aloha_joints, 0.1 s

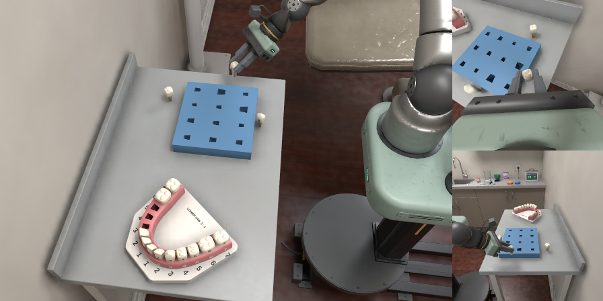R joints 91 54 68 126 -16 9 122, 508 -164 96, 65 37 -66, 50 -87 0, 22. Torso joints 541. Base. Camera 428 694 904, 7 -57 -82, -99 -13 0
[1.590, 0.943, 1.188, 2.191, -0.285, 0.162, 2.128, 0.20, 0.541, 0.000, 0.000, 0.000]

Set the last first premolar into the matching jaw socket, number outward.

[1.486, 0.811, 1.161, 2.256, -0.187, 0.026, 2.229, 0.17, 0.541, 0.000, 0.000, 0.000]
